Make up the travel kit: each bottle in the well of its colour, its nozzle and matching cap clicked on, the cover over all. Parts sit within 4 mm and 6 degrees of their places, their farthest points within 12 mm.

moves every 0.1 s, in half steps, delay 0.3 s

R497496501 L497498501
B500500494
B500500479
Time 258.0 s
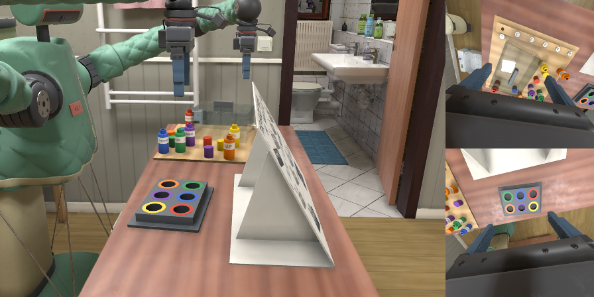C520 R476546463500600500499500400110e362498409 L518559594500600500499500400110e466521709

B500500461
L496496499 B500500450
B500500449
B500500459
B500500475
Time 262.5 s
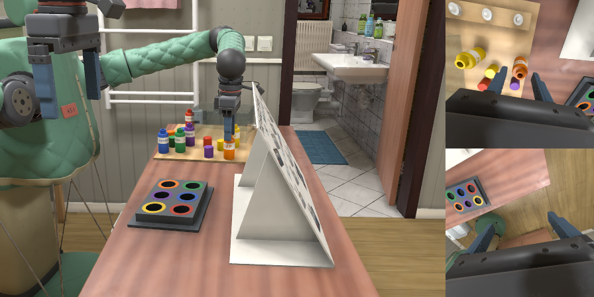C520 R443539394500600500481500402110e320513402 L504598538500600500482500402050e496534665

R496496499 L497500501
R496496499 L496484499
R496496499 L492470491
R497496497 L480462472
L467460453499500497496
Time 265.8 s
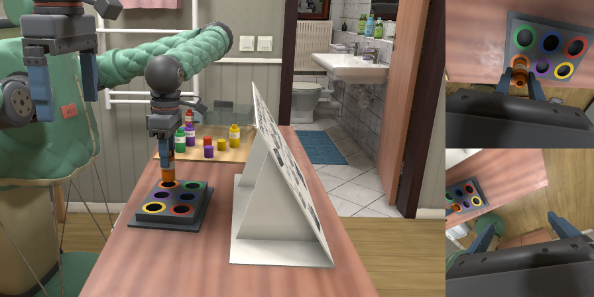C520 R443539392500600500481500402110e320513402 L465595479500600500482500402032e490529603

L499520504
L499520502
L497514501
L497508501
L497502501
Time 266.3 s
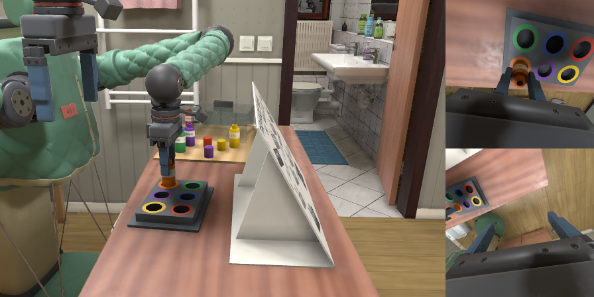C520 R443539392500600500481500402110e320513402 L465601479500600500482500402032e491532602

hold
hold
L499498504498500499513
hold
hold
hold
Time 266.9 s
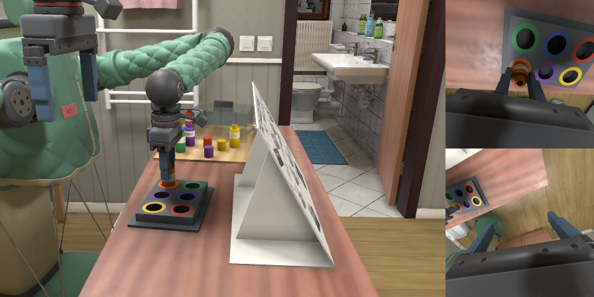C520 R443539392500600500481500402110e320513402 L465603479500600500482500402032e491533602

L497488501
L497472501e494490487
L499456504
L498446506
L496448520
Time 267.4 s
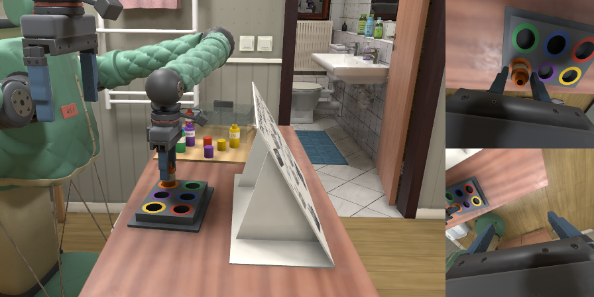C520 R443539392500600500481500402110e320513402 L465602479500600500482500402045e491533602

L492454544
L486464569500500500505e507482549
L482472589e510484566
L480478605e513490582
L479486609e512496584
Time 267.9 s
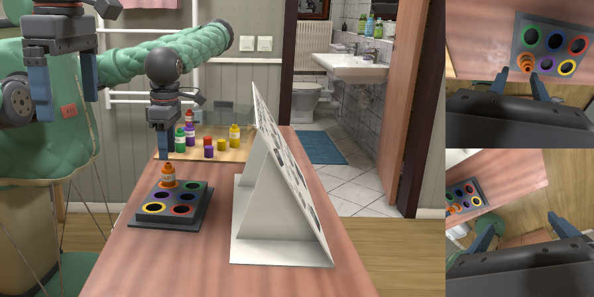C520 R443539392500600500481500402110e320513402 L464590485500600499482499402045e491527607

L479492609e510498585
L478494611e507500589
L479496609e505504588
L479498609e502506589
L478500611e498508590
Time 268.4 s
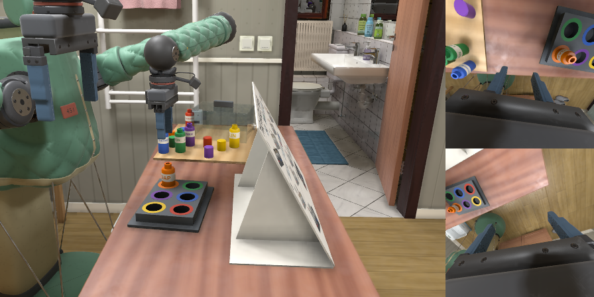C520 R443539392500600500481500402110e320513402 L459586512501600499481499402050e494522631

L477502608e495510591
L480506599e494512584
L483512583
L490516558
L494518532
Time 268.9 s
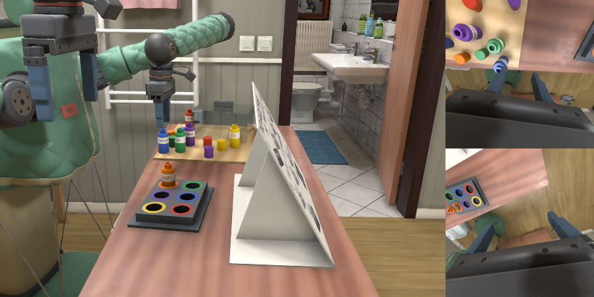C520 R443539392500600500481500402110e320513401 L454587540501600499482499402050e493522657

L496514513
hold
hold
hold
L497514503
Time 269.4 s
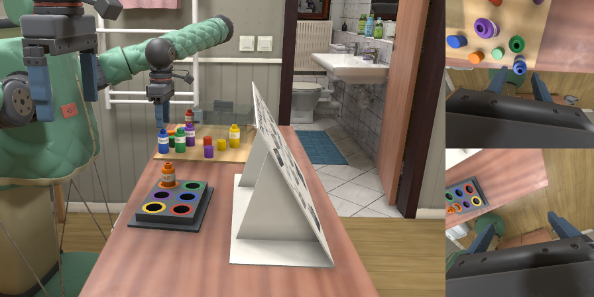C520 R443539392500600500481500402110e320513401 L452591550500600499482499402050e492525669

L497530501502500501500
L497542501
L497544501
L497536501
L499526502
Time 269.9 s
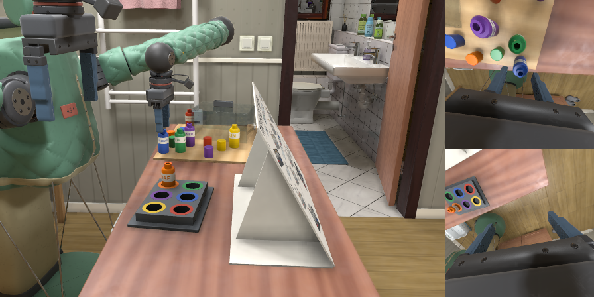C520 R443539392500600500481500402110e320513401 L452596550500600500482500402050e493527669

L499510502
hold
hold
L497498501500500500479
hold
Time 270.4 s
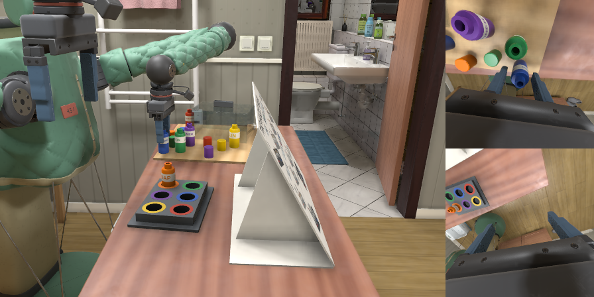C520 R443539392500600500481500402110e320513401 L452603550500600500482500402050e495532667

L499498504
hold
hold
hold
L499488497498500499496
L501474490e498488487
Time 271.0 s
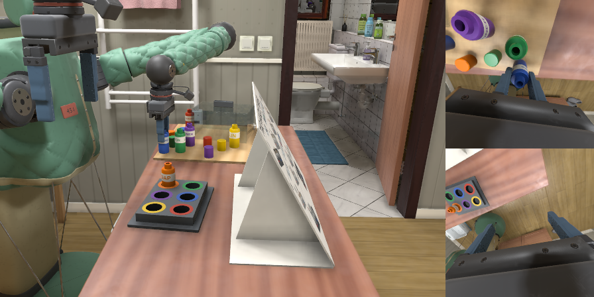C520 R443539392500600500481500402110e320513401 L452603550500600501482501402032e495532667

L507464473e499480470
L515458448
L522458425
L526460408
L529462400
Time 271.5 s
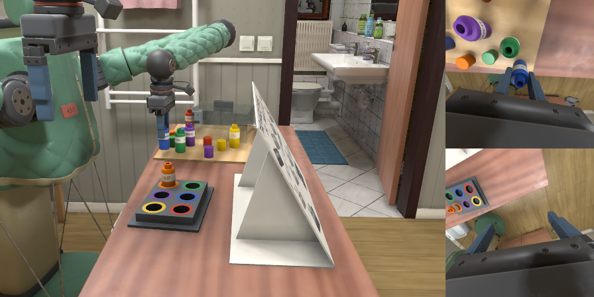C520 R443539392500600500481500402110e320513401 L453598546500600500481500402032e494529665

L529466398e501490401
L529468398e497490400
L529470398e495496399
L531470399e493500399
L532470397e490502396
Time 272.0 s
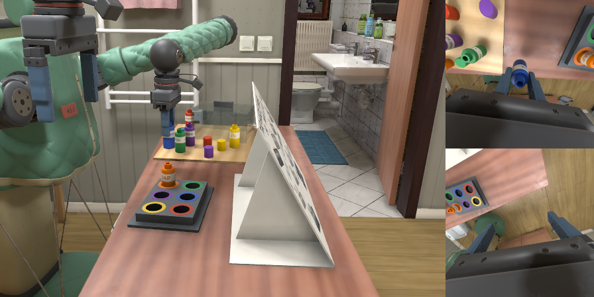C520 R443539391500600500481500402110e320513401 L461589521500600500482500402032e495525644

L532472397e487504397
L530476396e484506396
L530480396e480510394
L530488394e475516389
L528506402e475526395
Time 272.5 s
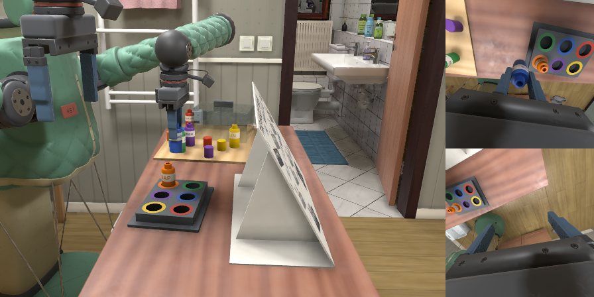C520 R443539391500600500481500402110e320513402 L469582493500600500482500402032e492522619

L527524412e477534402
L520540433
L514556456
L507558477
L502542492
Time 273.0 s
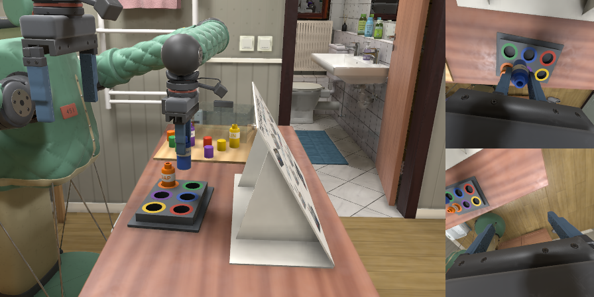C520 R443539391500600500481500402110e320513402 L477584466500600501482500402032e486526595

L498526499
L497510503
hold
hold
hold
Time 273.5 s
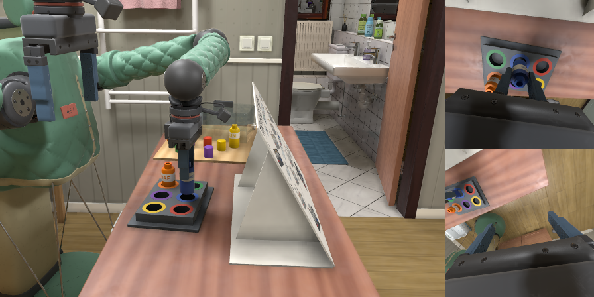C520 R443539392500600500481500402110e320513402 L478595461500600500482500402032e486533588

L499504502
L499512502e495510482
L497516501
L497516501
L497520501
L499520502
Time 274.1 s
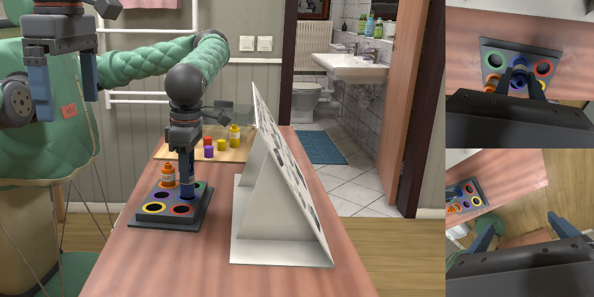C520 R443539392500600500481500402110e320513402 L478597461500600500482500402032e486534588

L499516504
L499510504
hold
hold
hold
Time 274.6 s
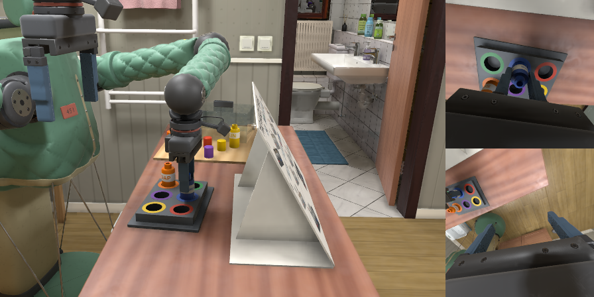C520 R443539392500600500481500402110e320513402 L478603461500600500482500402032e487537588

L499498502500500500513
hold
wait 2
L497486503
L497468503
L499452504
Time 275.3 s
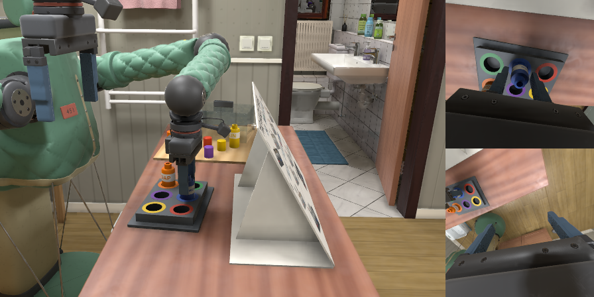C520 R443539392500600500481500402110e320513402 L478604461500600500482500402045e487537588

L498446508e490480491
L496448526
L491454554
L488464580500500500505
L484472600e522484575
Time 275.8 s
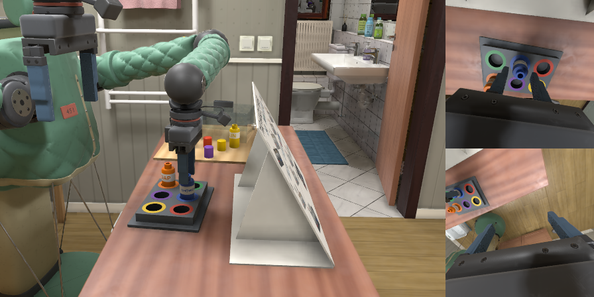C520 R443539392500600500481500402110e320513402 L478596462500600500482500402045e486533589

L482480612e522484587
L481488616e521492591
L481492616e518498592
L482494618e515498595
L481494616
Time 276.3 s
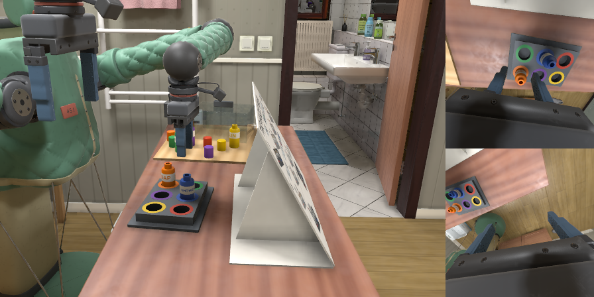C520 R443539392500600500481500402110e320513402 L475587483501600500481500402050e491526609

L481496616
L480496618
L482496618e499504599
L482498618e494502601
L481502616e492508601
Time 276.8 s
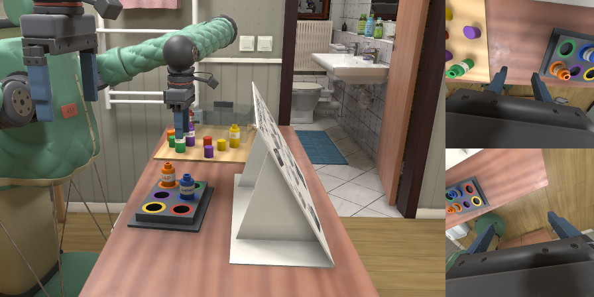C520 R443539392500600500481500402110e320513401 L471586513501600499481499402050e495524637

L482508608e491516592
L486512594e490518581
L488516568
L492518537
L495516515
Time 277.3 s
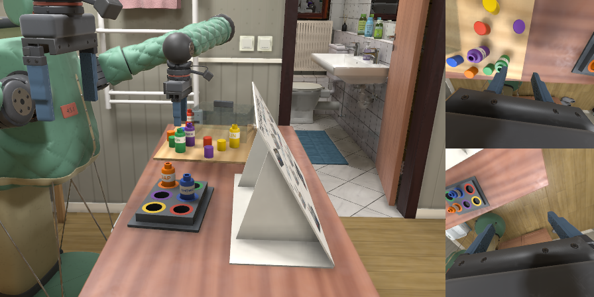C520 R443539392500600500481500402110e320513401 L467587540501600499481499402050e493525666

L500506506502500501500
hold
hold
hold
L497514501
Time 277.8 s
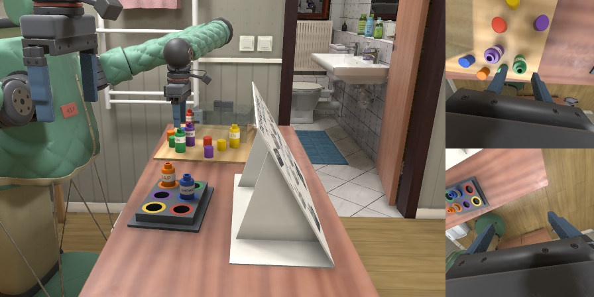C520 R443539391500600500481500402110e320513401 L465591552500600500481500402050e492528675

L497530501
L497542501
L497544503
L497538503
L497524501498500499500
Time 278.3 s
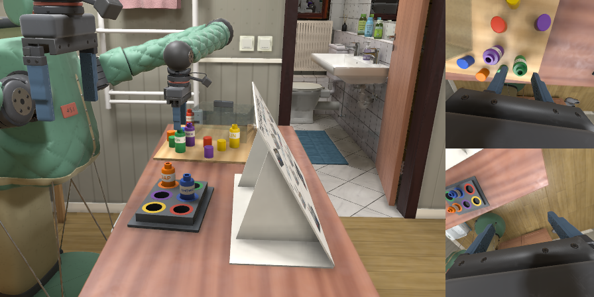C520 R443539392500600500481500402110e320513401 L465594552500600501481501402050e492529675

L499510502
hold
hold
L497498501500500500479
hold
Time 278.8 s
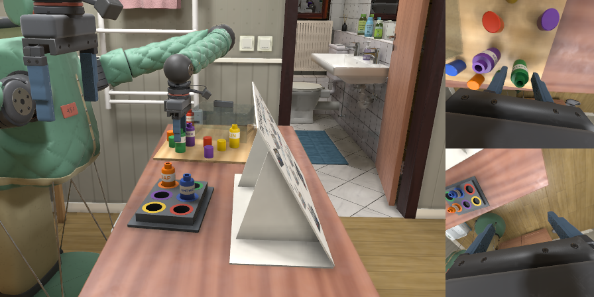C520 R443539392500600500481500402110e320513401 L465603552500600500481500402050e494534674

hold
hold
L499496502
L501488496500500500496e500492487
L503478484
L507472460
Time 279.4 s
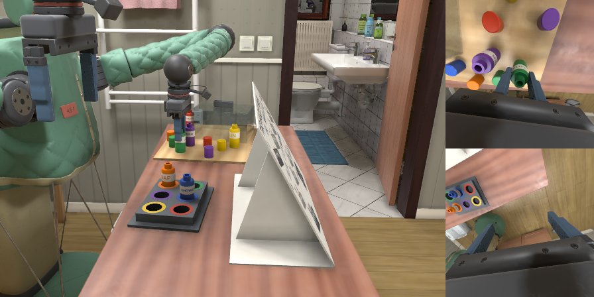C520 R443539392500600500481500402110e320513401 L465603552500600500481500402032e494534674

L510472436
L515476415
L520478401
L520480393e511496390
L520482395e506494392
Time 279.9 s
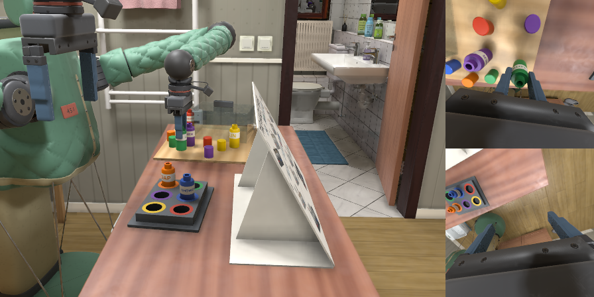C520 R443539392500600500481500402110e320513401 L467598544500600500481500402032e495531666

L520484395e501498393
L520486395e499504394
L520486395e496508391
L522486396e492512394
L520490393e487512391
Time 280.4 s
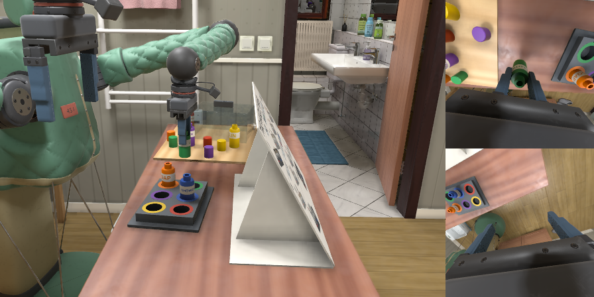C520 R443539391500600500481500402110e320513401 L472594516500600501481501402032e496529640

L519494397e483514391
L516500413e484516408
L514508433e485518424
L509512459e491522449
L504514482e497522470
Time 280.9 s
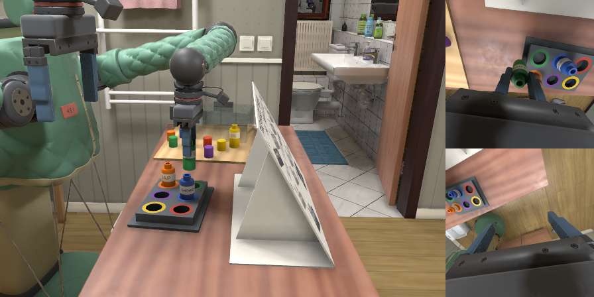C520 R443539391500600500481500402110e320513402 L478592487499600501481501402032e493529613

L499508496
hold
hold
L501506503
L501514503
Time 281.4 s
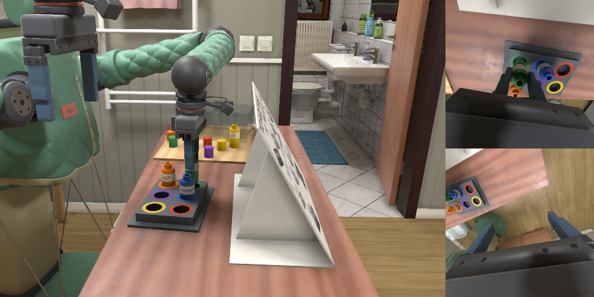C520 R443539392500600500481500402110e320513402 L480595477500600500481500402032e491532603

L501518503
L499518502
L499520502
L497520501
L497514501
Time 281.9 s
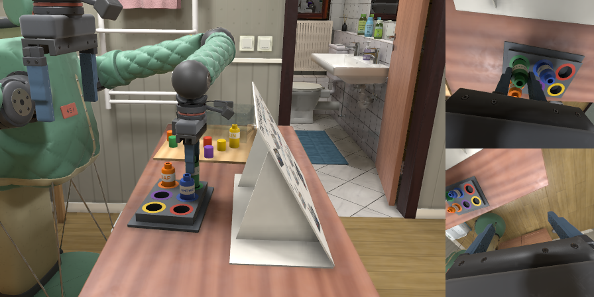C520 R443539391500600500481500402110e320513402 L480598477500600500481500402032e492534603

L497510503
L499504504
hold
hold
hold
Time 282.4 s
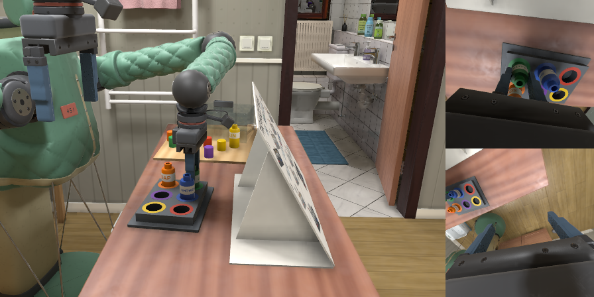C520 R443539392500600500481500402110e320513402 L480603476500600500481500402032e493537602

L499498502
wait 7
L497496501500500500513
hold
hold
L499496504
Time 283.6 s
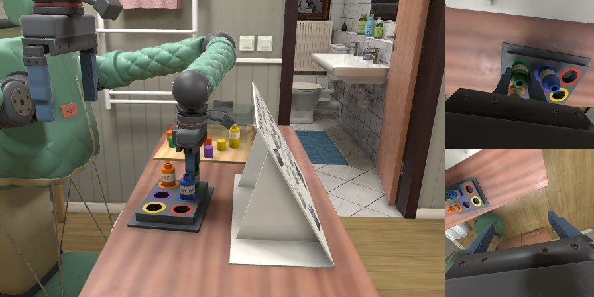C520 R443539392500600500481500402110e320513402 L480603476500600500481500402032e493537602

L499492504
L499478504
L499462504
L498450506
L497448516
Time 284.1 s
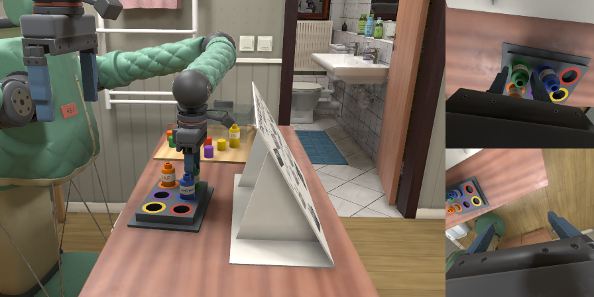C520 R443539392500600500481500402110e320513402 L481603476500600500481500402045e493537602

L495452542e501478528
L492460571500500500505
L490468596
L487478609500500500500
L487486618e513494597
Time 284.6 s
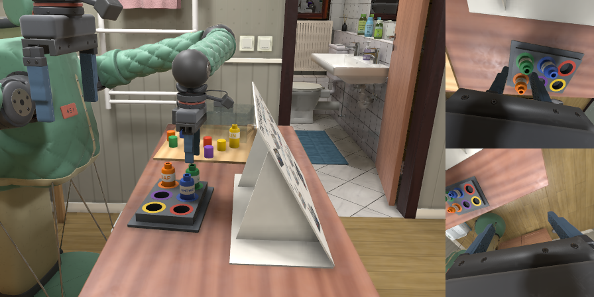C520 R443539391500600500481500402110e320513402 L480592480500600500481500402045e492531607

L487492618e509494600
L485494617e507500601
L485496615e503506600
L487498618e499508601
L487498618e496510604
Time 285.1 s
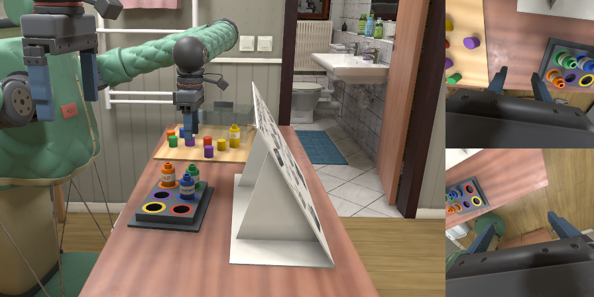C520 R443539392500600500481500402110e320513401 L477587511500600500481500402050e496527633

L487496616e490508602
L487498616e485512603
L487502616e481516603
L489506612e478520604
L488510601e478522594
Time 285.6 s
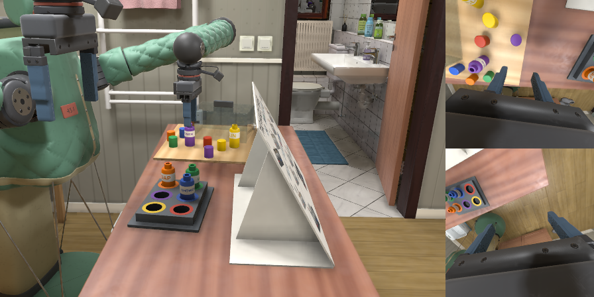C520 R443539392500600500481500402110e320513401 L474586542500600500481500402050e494527663

L490514581e481522572
L494518551e490520543
L496518524e499516516
L498510508
hold
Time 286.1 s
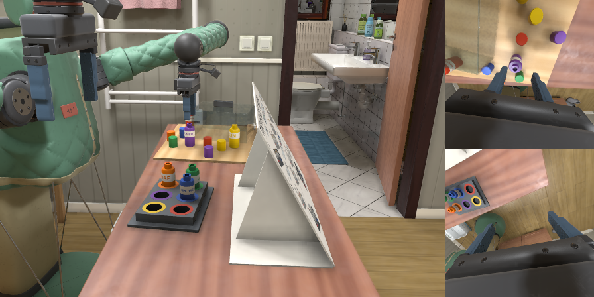C520 R443539392500600500481500402110e320513401 L471589566500600500481500402050e488531690

hold
L497500503
L497512501
L497528501
L497540501
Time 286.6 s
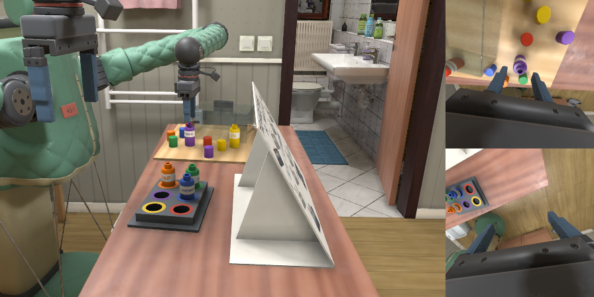C520 R443539391500600500481500402110e320513401 L471591568500600500482500402050e487533693

L499544502
L497536501
L497526501
L497510501
hold
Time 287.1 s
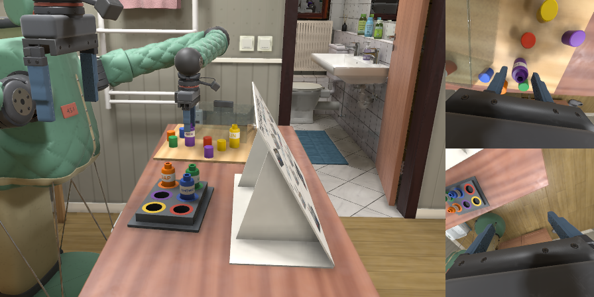C520 R443539392500600500481500402110e320513401 L471601568500600500482500402050e489537692

hold
L499498502498500499479
hold
hold
hold
hold
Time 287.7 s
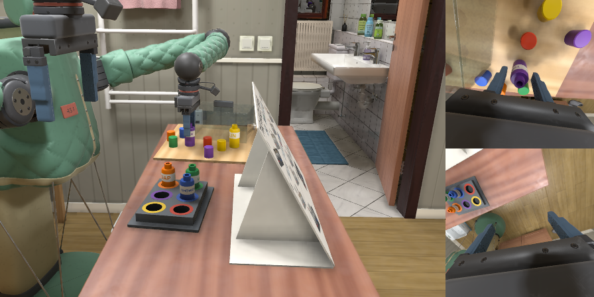C520 R443539392500600500481500402110e320513401 L471603568500600500482500402050e489539692

hold
L499488497500500500496
L499474491
L497462472e509476461
L493456443e516466432
L491454417
L490458402
